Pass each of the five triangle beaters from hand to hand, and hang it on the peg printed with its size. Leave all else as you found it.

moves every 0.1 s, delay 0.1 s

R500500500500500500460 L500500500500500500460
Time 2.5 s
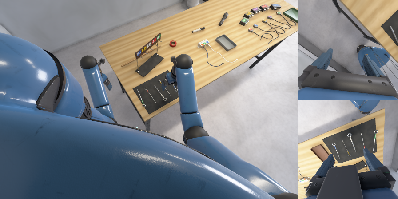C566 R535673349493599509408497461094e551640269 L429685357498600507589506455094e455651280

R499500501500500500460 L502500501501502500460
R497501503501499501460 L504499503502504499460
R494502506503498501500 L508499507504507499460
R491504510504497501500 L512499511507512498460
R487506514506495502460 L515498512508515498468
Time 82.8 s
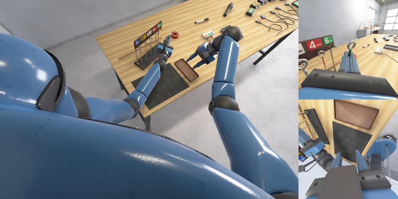C566 R562652373452587507572544446044e573618293 L533654428523504597595521477004e479644301

L500506511492485493500
L501505509491485493500
L501505507491485494500
L502504504492485494500
L501503503492485494500
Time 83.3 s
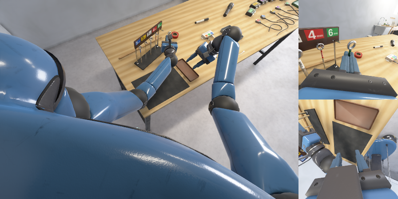C566 R562652373452587507572544446044e573618293 L533657434496518598600507503004e489636310

L498501503492486494500
L494500505493488495500
L492500507495491497500
L491500507
L493500506
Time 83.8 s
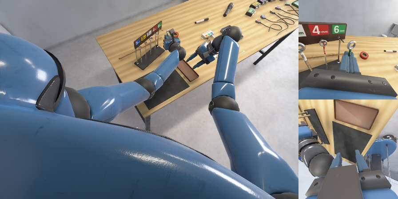C566 R562652373452587507572544446044e573618293 L530658436477530593597500524004e497627318

L496500503
L498498501
L499499500
hold
hold
hold
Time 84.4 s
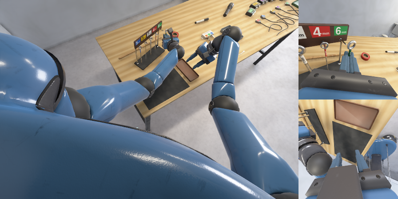C566 R562652373452587507572544446044e573618293 L529658438477530593597500524004e496627319

hold
L497503502
L493506505
L492506506
L492505507
L491504507
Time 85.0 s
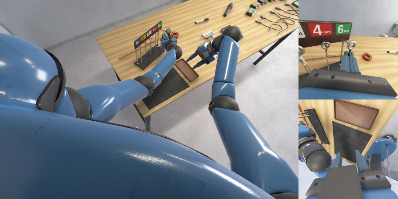C566 R562652373452587507572544446044e573618293 L526661440477530593597500524004e496626320

L491502507
L492501507
L492501506
L494502504
L497503503
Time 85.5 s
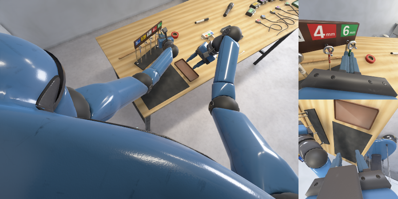C566 R562652373452587507572544446044e573618293 L521662444477530592597500524004e494624323

hold
hold
hold
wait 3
L500499499
hold
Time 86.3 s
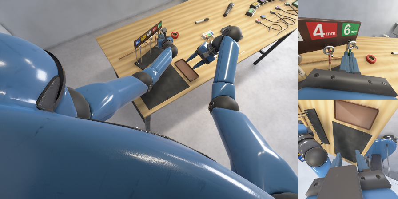C566 R562652373452587507572544446044e573618293 L521663444477530593597500524004e494624324

hold
hold
L500500500500500500536
hold
hold
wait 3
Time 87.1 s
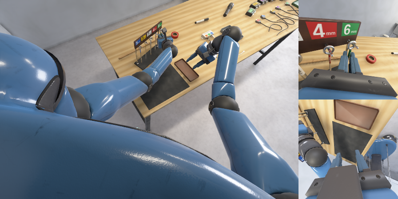C566 R562652373452587507572544446044e573618293 L521663444477530593597500524017e494624324

hold
hold
L500499498
L501499494
L502500489
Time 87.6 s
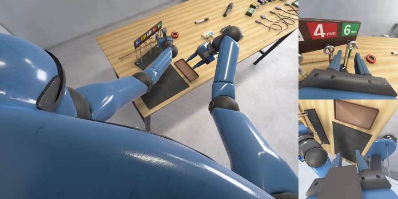C566 R562652373452587507572544446044e573618293 L521663444477530593597500524040e494624324

L503500483
L505499477
L506500472
L506500466501498500500
L505500460501497499500
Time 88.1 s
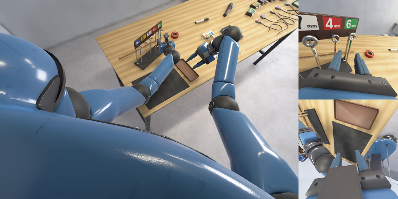C566 R562652373452587507572544446044e573618293 L524663432477530592597500524040e492633314

L506500462
L509500470500501501500
L509499480500502501500
L505499489
L502499495500501501500
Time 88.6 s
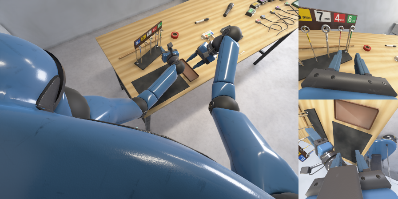C566 R562652373452587507572544446044e573618293 L528663416477530593597500524040e489641301

hold
L500500500500500500500
hold
hold
hold
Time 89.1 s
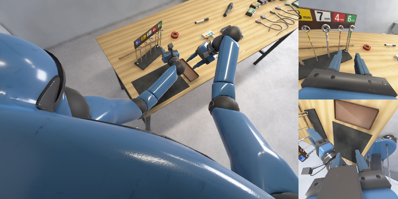C566 R562652373452587507572544446044e573618293 L528663415477530593597500524040e489641300

hold
hold
hold
hold
hold
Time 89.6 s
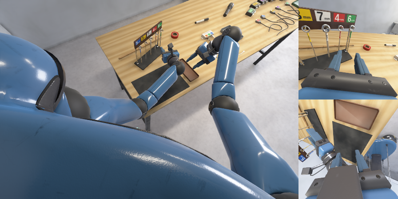C566 R562652373452587507572544446044e573618293 L528663415477530593597500524040e489641300

done
